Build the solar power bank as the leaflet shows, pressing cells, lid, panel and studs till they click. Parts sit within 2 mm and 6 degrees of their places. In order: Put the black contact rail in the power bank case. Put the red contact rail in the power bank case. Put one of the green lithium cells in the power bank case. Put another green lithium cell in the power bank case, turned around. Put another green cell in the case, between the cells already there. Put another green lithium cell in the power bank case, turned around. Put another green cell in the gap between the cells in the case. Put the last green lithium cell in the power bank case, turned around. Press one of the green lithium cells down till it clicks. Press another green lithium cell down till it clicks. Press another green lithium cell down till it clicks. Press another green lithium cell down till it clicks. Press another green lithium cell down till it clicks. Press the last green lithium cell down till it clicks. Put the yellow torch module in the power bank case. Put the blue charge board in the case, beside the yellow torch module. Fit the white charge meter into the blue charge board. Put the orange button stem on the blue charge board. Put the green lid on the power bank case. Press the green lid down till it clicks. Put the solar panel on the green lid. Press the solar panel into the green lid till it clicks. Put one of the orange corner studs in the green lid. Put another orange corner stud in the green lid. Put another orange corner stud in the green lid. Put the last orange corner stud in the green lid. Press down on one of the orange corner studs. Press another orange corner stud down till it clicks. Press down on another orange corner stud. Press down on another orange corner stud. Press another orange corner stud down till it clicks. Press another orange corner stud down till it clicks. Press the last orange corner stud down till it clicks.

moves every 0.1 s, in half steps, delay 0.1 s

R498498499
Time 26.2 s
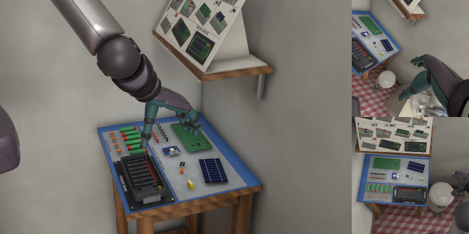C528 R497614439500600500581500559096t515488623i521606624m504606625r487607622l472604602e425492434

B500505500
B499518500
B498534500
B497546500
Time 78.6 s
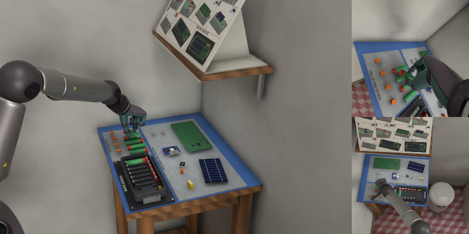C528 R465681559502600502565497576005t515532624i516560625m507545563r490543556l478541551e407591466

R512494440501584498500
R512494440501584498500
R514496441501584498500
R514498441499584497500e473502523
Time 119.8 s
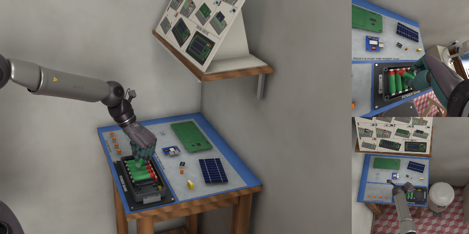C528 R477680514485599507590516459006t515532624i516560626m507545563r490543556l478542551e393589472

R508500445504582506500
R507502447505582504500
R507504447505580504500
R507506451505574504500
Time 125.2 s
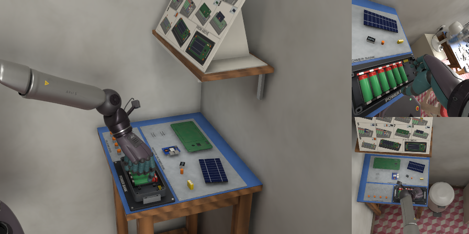C528 R474681498490599504590511457046t515505625i515588625m506543574r491540566l479539559e386585462

R481500494498424488500
R481500494499426487500
R481502494501428487500
R482504492502432490500
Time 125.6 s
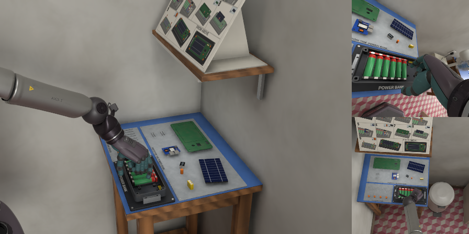C528 R472681498495600500600505493046t515505625i515588625m506543574r491540566l479539559e382584455

R485506494501444492500
R492510494501460492500
R495524496
R499542497501490498500
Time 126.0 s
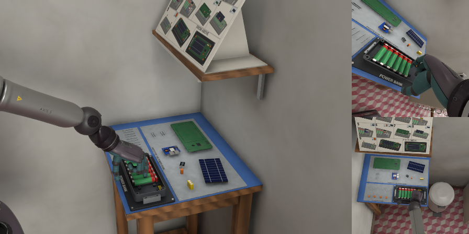C528 R469683497501600500596499528046t515505625i515588625m506543574r491540566l479539559e378584450

R499548497
hold
R495522496
R494498498497500507500i501503501
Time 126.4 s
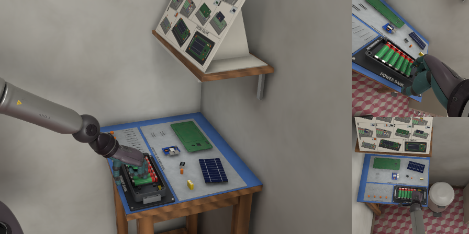C528 R470685497505600502595495531045t515505625i514586625m506543574r491540566l479539559e379584451

R492486510
R488486530i501502501
R487500538
R490528528i500499500
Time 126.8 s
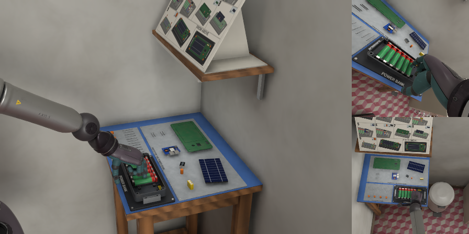C528 R468684499502600501595498531047t515505625i515590626m506543574r491540566l479539559e379584451

R495540513
hold
R496522500
R496498498
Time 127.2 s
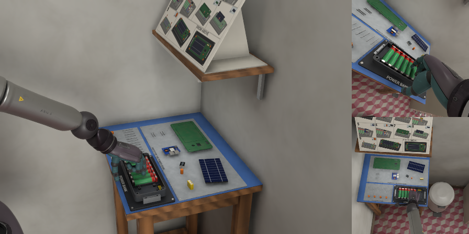C528 R468685502504600502595495531046t515505625i513588625m506543574r491540566l479539559e380584452

R494486510
R488486530i502500501
R487500538
R488528528
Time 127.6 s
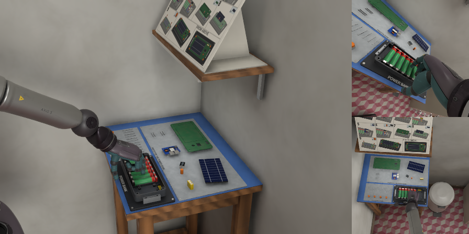C528 R467684504502600501595498531046t515505625i515589626m506543574r491540566l479539559e379584451

R493540512
R495536502i501501500
R496522500i502501500
R496498498i503501500
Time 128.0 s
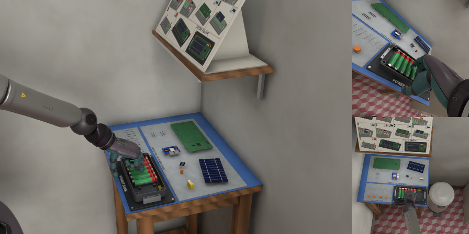C528 R466685507504600502595495531046t515505625i513588625m506543574r491540566l479539559e381584453

R494486510
R488486530
R487500538
R488528528
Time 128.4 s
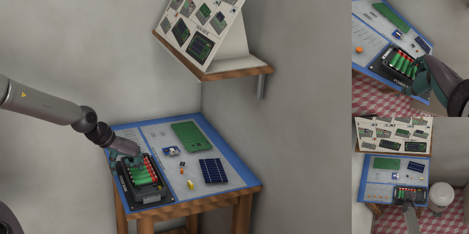C528 R465684510501600501595498531046t515505625i516589625m506543574r491540566l479539559e381584454

R495540513i499500500
R495536502
hold
Ri502501501
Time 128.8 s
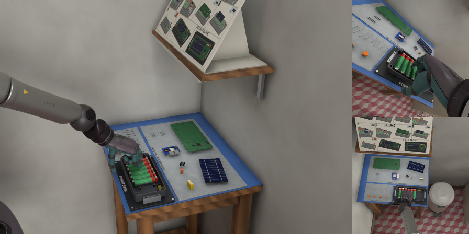C528 R464685513504600502595495531046t515505625i513587624m506543574r491540566l479539559e381584455

Ri503501502
hold
R497528497i504502502
R497508497
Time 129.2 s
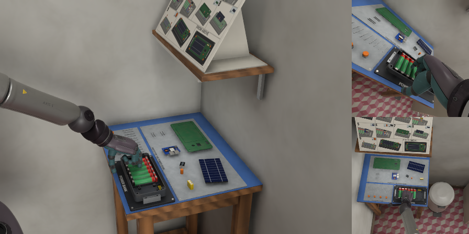C528 R465685513505600503595494531045t515505625i513587625m506543574r491540566l479539559e381584455

R497490501i505503501
R492486520i504503500
R487492538
R486514533i499500499
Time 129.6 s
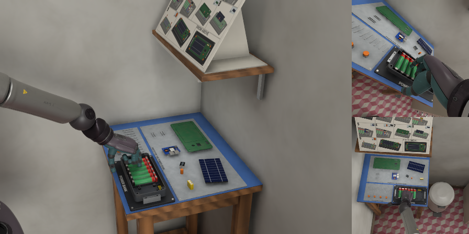C528 R464684514502600501595498531047t515505625i518590626m506543574r491540566l479539559e381584455

R492536520i497499499
R495538507
R496532498i500499500
R497510497
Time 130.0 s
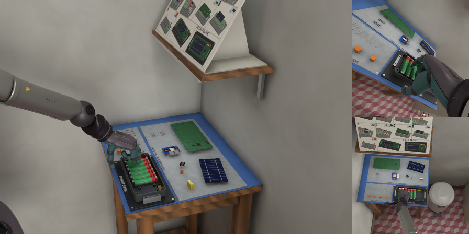C528 R463685518504600502595496531046t515505625i513589624m506543574r491540566l479539559e382584457

R498488499
R493484517i502498502
R488490534
R486514533
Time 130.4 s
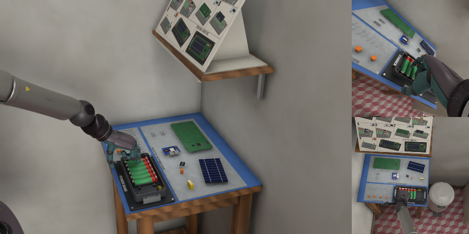C528 R462684520502600501595498531046t515505625i515588626m506543574r491540566l479539559e382585457

R492536520i500500499
R496538505
R496532498
R496510498i502502501
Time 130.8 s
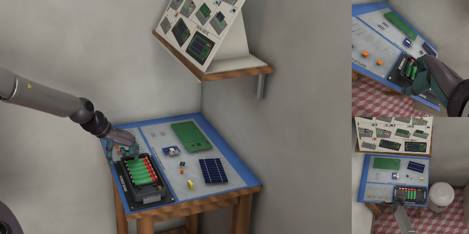C528 R461685523503600502595496531046t515505625i513587624m506543574r491540566l479539559e383585460

R496486498i503501502
R498470499
R500458500i503500501
R500464496i500499500
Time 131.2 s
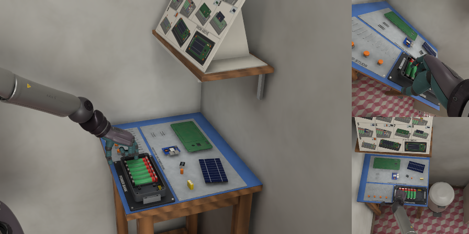C528 R461683523502600500595498531046t515505625i516589626m506543574r491540566l479539559e382585457

hold
hold
hold
hold
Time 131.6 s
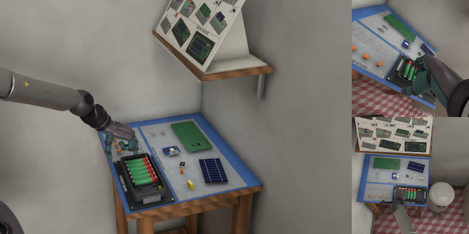C528 R461679523501600500595499531046t515505625i516588626m506543574r491540566l479539559e381584456

Ri499501500
Rt500496500i499506500
Rt500490500i499512499
Rt500486499i500514498
Rt501488498i501511498
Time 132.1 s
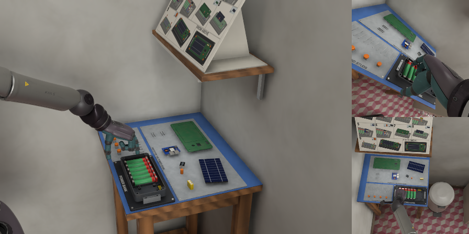C528 R461679523501600500595499531062t515495625i514600625m506543574r491540566l479539559e381584456

hold
Rt500497499
hold
hold
R512498492500488500500t500506501i500497501
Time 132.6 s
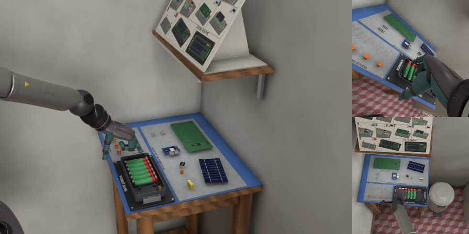C528 R461679523501600500595499531071t515488623i515606624m506543574r491540566l479539559e381584456

R527498487500476500500t500516501i499488502
R543498481500464500500t500517497
R551500476500456500500t500514492i500487497e531502493
R557498472501450498500t501513484i500490492e542502487
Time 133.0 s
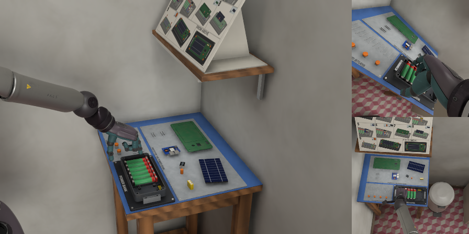C528 R465680521500600500590500544048t515505622i515594626m506543574r491540566l479539559e384584456

R562498470501446498500i501487483
R562498470503444497500t501511491i501489486
R564498470503444499500t500504496i501490491
R572496467503436497500t500506499i500497498
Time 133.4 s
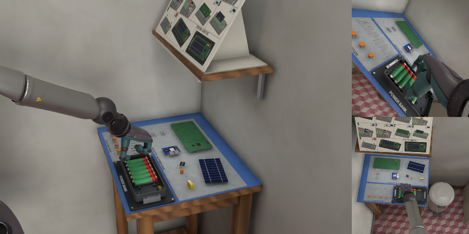C528 R473680517500600500576500565029t516517608i516578610m506543574r491540566l479539559e390585454

R580496464503428497500i501495500
R589496459503420497500t500506499i501493498m500500499r500500499l500500499
R591496458503418499500t500501500i500497500m501500500r499500500l500501500
R592498456503418499500t500505498i501493497m500500499r500500499l500500499
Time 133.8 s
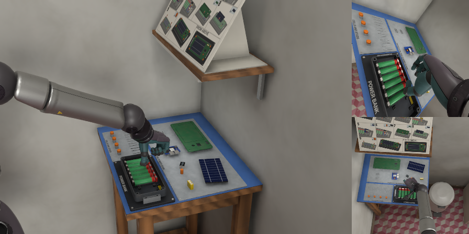C528 R486679512501600501546499589018t516523607i517570608m506543574r491540566l479539559e405589451

R591500458503418499500t501499500i500502500m500500501r500500501l500500501
R591502458503418499500i500503501
R589510457502420501500t500497501
R581530460502426501500
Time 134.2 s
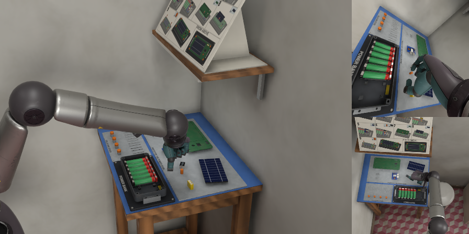C528 R503679505500600503495497600018t517524606i517570607m506543575r490540566l478539560e433604446

R568552466502436501500
R547558476500456500500r500500499
R525550487500476500500
R509530493
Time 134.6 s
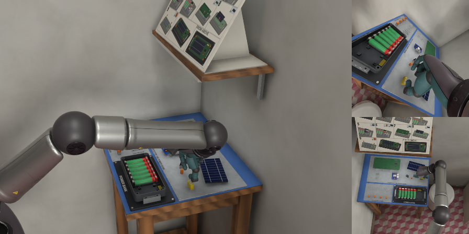C528 R514687500499600503462497592019t517523606i517571608m506543575r490540566l478539560e447620447

R501514498
hold
hold
hold
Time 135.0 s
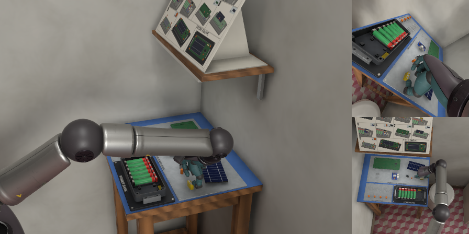C528 R515690499499600503460496591019t517523606i517571608m506543575r490540566l478539560e448621447

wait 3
R497498501
hold
hold
R497502501
R497508501
R497510501
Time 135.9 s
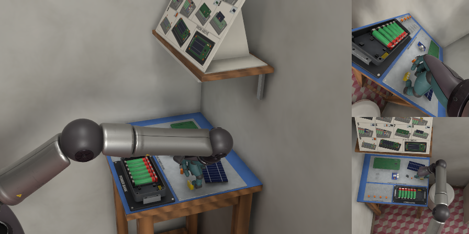C528 R515691500499600503460497592019t517523606i517571608m506543575r490540566l478539560e448621447

R498512499
hold
hold
hold
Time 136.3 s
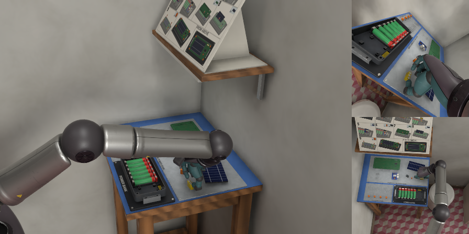C528 R515692500499600503460497591019t517523606i517571608m506543575r490540566l478539560e449622447

hold
Rt501505500i500495500
hold
Ri500495500
Ri501495500
Rt500501500i501495500
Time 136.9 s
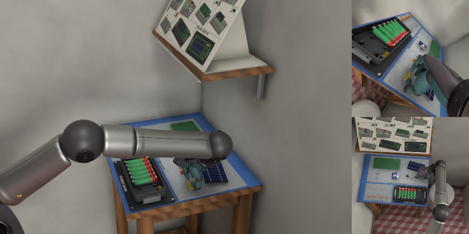C528 R515692500499600503460497591011t518528606i517566608m506543575r490540566l478539560e449622447

Rt499498499i500499499
Rt500501498i500498498m500500498r500500498l501500498
Rt500502498i500498498m500500497r500500497l501500497
R498496499t500504500i500496499m500500497r500500497
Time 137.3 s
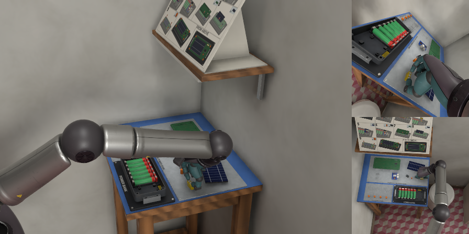C528 R515692500499600503460497591012t517527606i518564607m506543574r490540565l479539559e449622447

R498492499t500503500i501495499m500500497r500500497l501500497
R494478500m500500497r500500497
R490454498500502500500t500503498m500500497r500500497l500500498
R468438493498504499500m500500497r500500497l500500498
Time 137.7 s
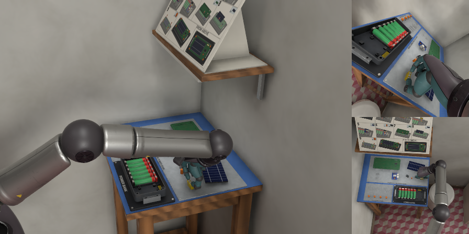C528 R514690500499600503460497592011t517527607i518564608m506544569r491540561l479539555e448620447

R434438488494508498500
R402454481493512497500m500500497r499501498l500501498
R384478478491514496500
R394500478491512496500
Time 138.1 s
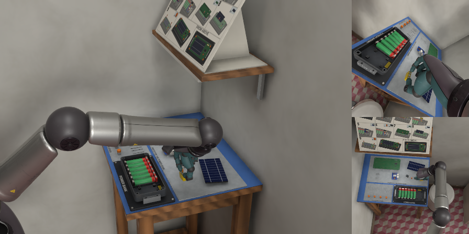C528 R504681498500600500464500593011t518528607i518564609m506544566r490541558l479540553e435606444

R423516483m500501499r500502499l500501499
R454520490496504500500
hold
hold
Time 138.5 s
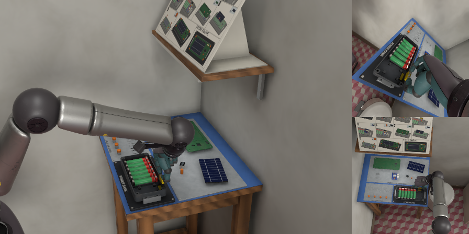C528 R492683495501600497468504595011t518528607i518564609m506544565r490542557l478541552e427600442

hold
hold
R500504500500506504500
R500510500500510511500
